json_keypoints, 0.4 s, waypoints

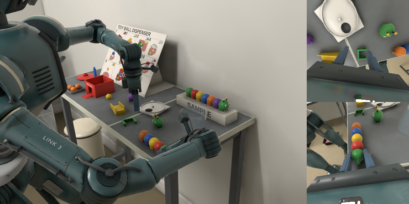R 438 -3 23, -50 67 -54, 80 60 1, 33. L 344 256 67, 1 0 -100, 7 -100 0, 56. Base. Camera 406 -790 574, 0 90 -43, 100 -3 -5
{"right": {"points": [498.8, -84.4, 87.7, 417.1, -19.4, 22.9, 459.3, 12.4, 23.2]}, "left": {"points": [342.9, 256.6, 187.3, 347.2, 218.4, 67.4, 341.7, 293.8, 67.1]}, "base": [0.0, 0.0, 0.000]}

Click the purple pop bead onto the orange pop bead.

{"right": {"points": [498.8, -84.5, 87.0, 430.5, -9.7, 22.1, 446.4, 2.4, 22.2]}, "left": {"points": [334.3, 318.2, 189.3, 354.5, 285.4, 69.5, 316.1, 350.5, 69.0]}, "base": [-0.1, -0.1, 0.000]}
